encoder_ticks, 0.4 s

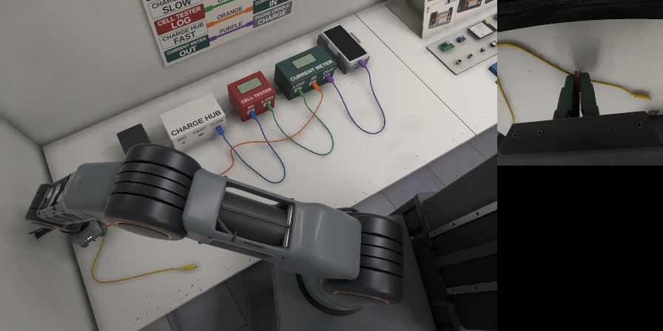R joints 15 59 76 -1 45 -46, 592 -149 37, 0 -2 -100, 53 -85 2, 7. Torso joints 519. Base. Camera 230 64 793, -2 -43 -90, -100 7 -1
2222,2715,2912,2033,2559,1523,7,519,0,0,2048

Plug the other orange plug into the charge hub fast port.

2191,2625,3097,1769,2427,1956,0,519,0,0,2048
